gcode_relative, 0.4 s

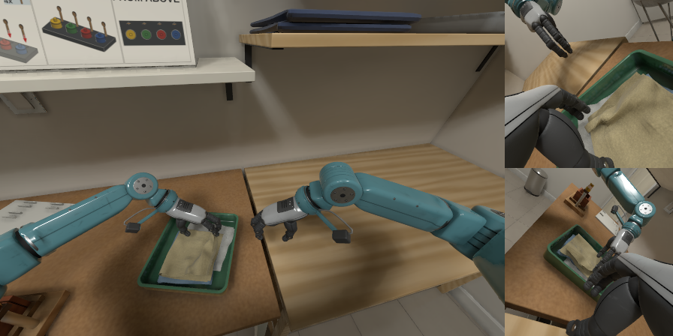R 410 -121 118, 2 5 -100, 32 94 5, 50, tips 15 14 124, 21 80 126, 4 79 125. L 506 83 48, -1 -6 -100, 19 98 -6, 77, tips 16 -8 124, 21 -100 126, 4 -99 125. Base. Head -12 38. Camera 185 -18 535, 77 -16 -62, -21 -98 0

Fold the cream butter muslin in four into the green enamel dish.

T1 G91 G1 X0.0 Y0.0 Z0.0 A0.0 B0.0 C0.0 S50.1
T2 G91 G1 X0.3 Y-2.8 Z1.4 A-1.3 B0.3 C0.0 S76.9
